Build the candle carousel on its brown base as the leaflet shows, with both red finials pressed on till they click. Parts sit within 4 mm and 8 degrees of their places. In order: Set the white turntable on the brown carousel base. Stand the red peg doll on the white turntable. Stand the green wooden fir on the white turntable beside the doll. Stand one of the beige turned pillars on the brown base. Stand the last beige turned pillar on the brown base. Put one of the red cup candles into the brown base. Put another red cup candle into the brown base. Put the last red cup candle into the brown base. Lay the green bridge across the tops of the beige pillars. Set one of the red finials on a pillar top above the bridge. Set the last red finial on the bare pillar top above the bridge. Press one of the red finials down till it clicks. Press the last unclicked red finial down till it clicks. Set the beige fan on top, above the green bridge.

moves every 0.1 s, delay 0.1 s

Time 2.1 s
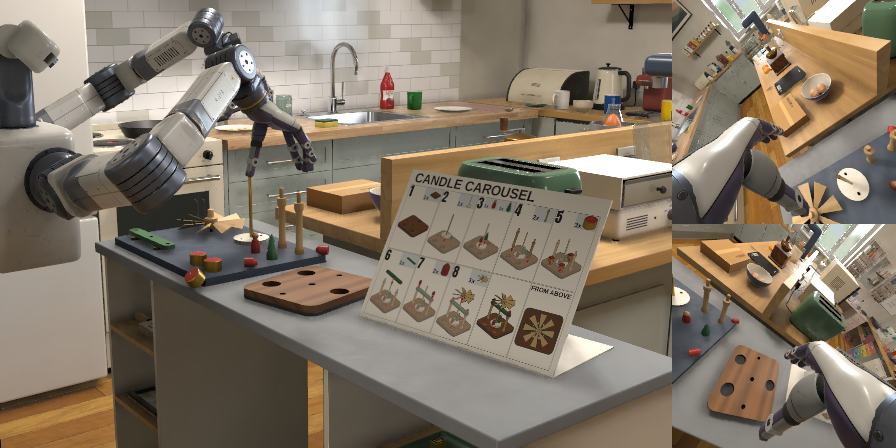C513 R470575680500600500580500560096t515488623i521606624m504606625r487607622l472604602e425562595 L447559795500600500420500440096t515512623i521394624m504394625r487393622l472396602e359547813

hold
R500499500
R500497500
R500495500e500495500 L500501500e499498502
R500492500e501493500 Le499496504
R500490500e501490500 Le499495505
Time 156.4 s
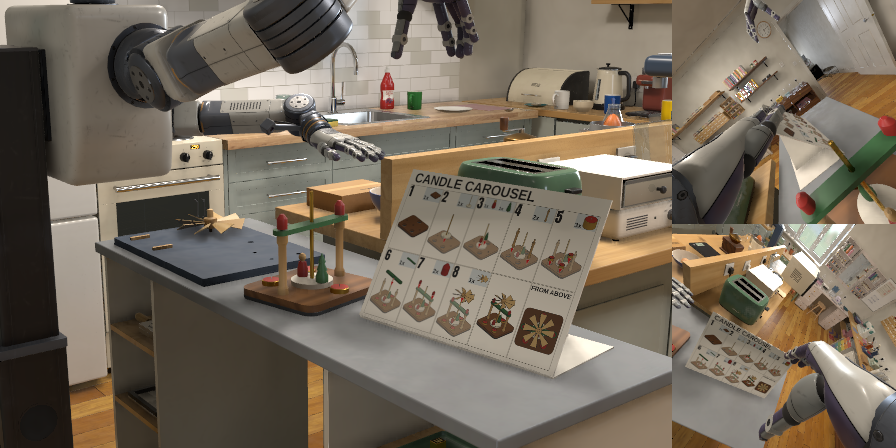C513 R533516597500600500580500560096t515488623i521606624m504606625r487607622l472604602e487503512 L503590700527588462450547573030t555396575i527356596m504347602r482355597l460377585e400559741

L501533500t501500500
L501534500499499500500e501514492
L500533500t499500500e501513492
L500529500t497499500e501511493
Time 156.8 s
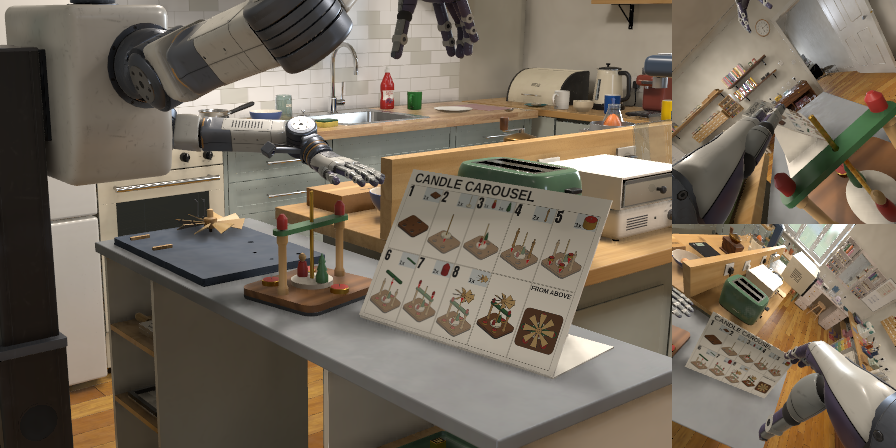C513 R533516597500600500580500560096t515488623i521606624m504606625r487607622l472604602e487503512 L503603700527588461449547572030t557397575i527357597m504347602r482355597l460377585e400565738

L500524499
L500517500t499499500
L500511500t501500500
L500507500
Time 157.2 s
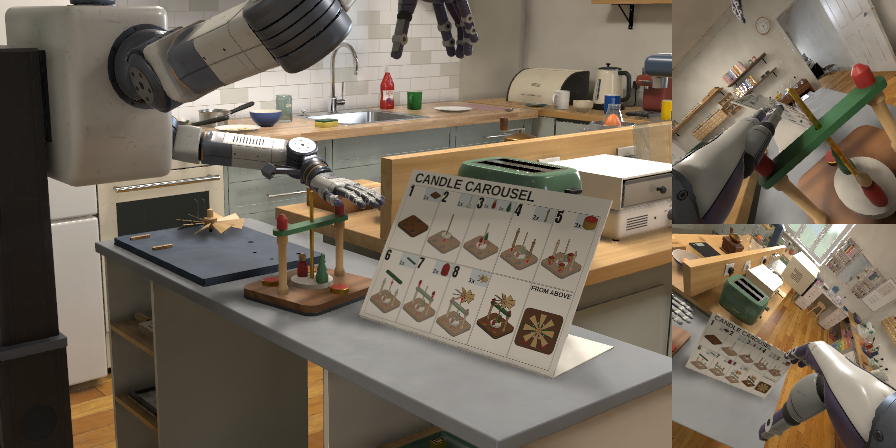C513 R533516597500600500580500560096t515488623i521606624m504606625r487607622l472604602e487503512 L503611700527588461449547572029t554396575i527357597m504347602r482355597l460377585e401568736

L500505500t501500500
Lt502501500
hold
hold
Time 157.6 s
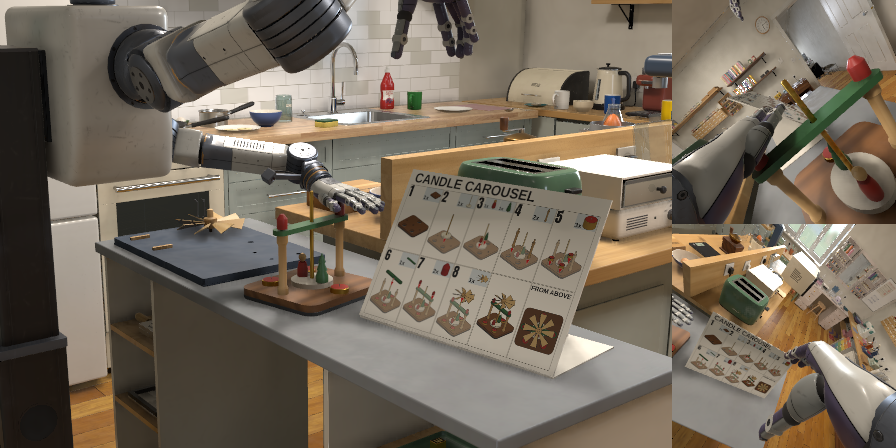C513 R533516597500600500580500560096t515488623i521606624m504606625r487607622l472604602e487503512 L503613700527588461449547572030t557397574i527357597m504347602r482355597l460377585e401569735

L500501500
L500502500t499499500
L500504500
L500505500
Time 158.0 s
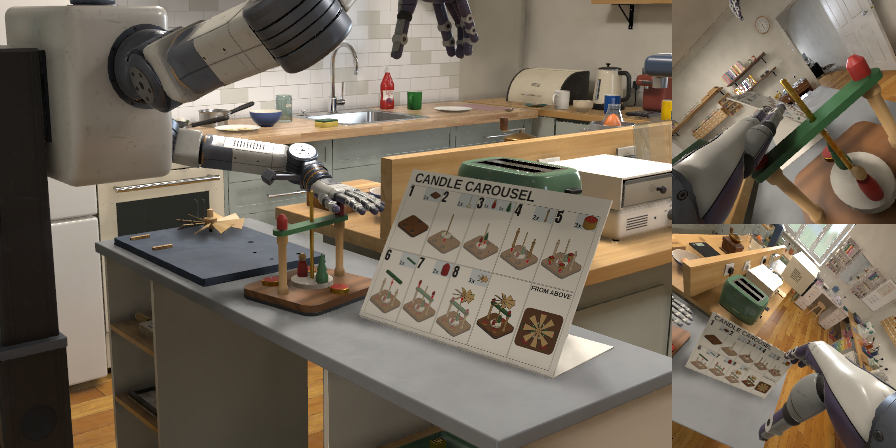C513 R533516597500600500580500560096t515488623i521606624m504606625r487607622l472604602e487503512 L503613700527588461449547572030t557397574i527357597m504347602r482355597l460377585e401569735

L500506500t499500500
L500508500
L499510500
L499512500
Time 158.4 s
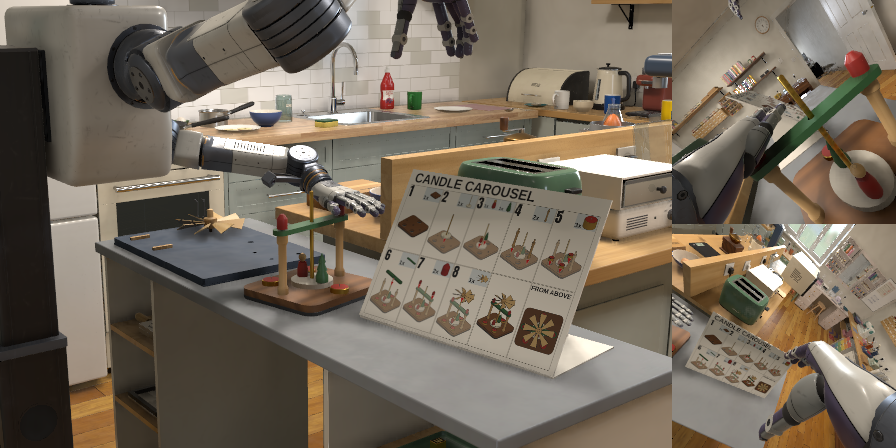C513 R532515597500600500580500560096t515488623i521606624m504606625r487607622l472604602e487503512 L503615700528588461449547572030t557397574i527357597m504347602r482355597l460377585e401569734

L499514501t499499500
L499514501t501500500
L499515500t501500500
Lt499500500
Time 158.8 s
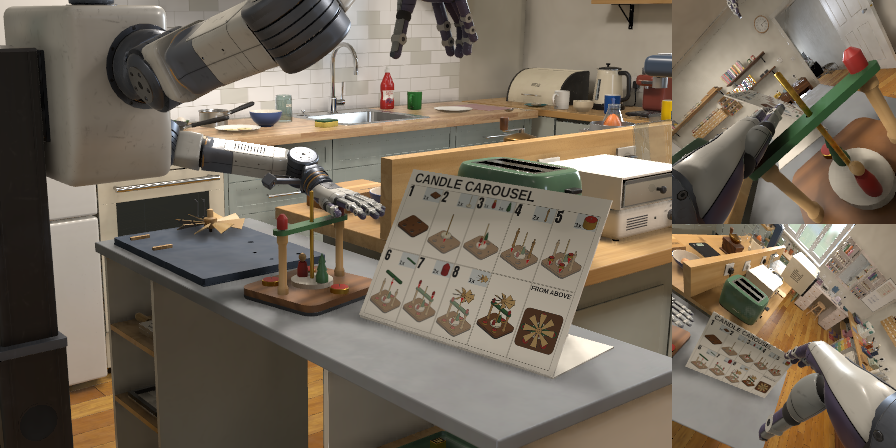C513 R532515597500600500580500560096t515488623i521606624m504606625r487607622l472604602e487503512 L503616700528588462449547572030t556396574i527357597m504347602r482355597l460377585e402570733

Lt501500500
L498515501t499500500
hold
hold
hold
